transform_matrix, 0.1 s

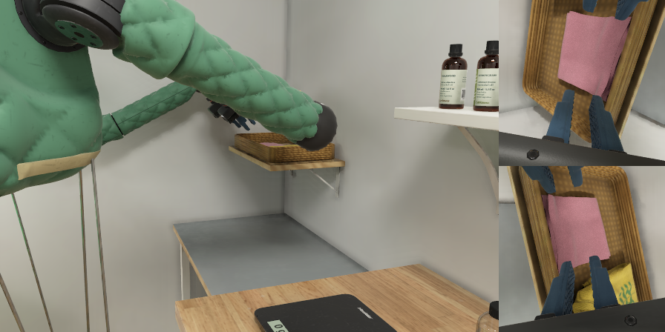R 890 57 1215, 72 -8 -69, 61 -41 68, 19. L 948 142 1214, 50 -47 -73, -61 41 -68, 19. Base. Camera -360 -895 1360, 78 60 -18, 61 -80 0
right matrix: 0.334 0.606 0.722 0.890 0.909 -0.409 -0.078 0.057 0.248 0.683 -0.687 1.215; gripper: 0.019
left matrix: -0.616 -0.608 0.501 0.948 -0.784 0.409 -0.466 0.142 0.078 -0.680 -0.729 1.214; gripper: 0.019
base: 0.000 0.000 0.000

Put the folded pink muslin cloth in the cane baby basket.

right matrix: 0.335 0.606 0.721 0.881 0.909 -0.409 -0.079 0.064 0.247 0.682 -0.688 1.226
left matrix: -0.617 -0.607 0.501 0.939 -0.783 0.411 -0.467 0.148 0.078 -0.680 -0.729 1.225
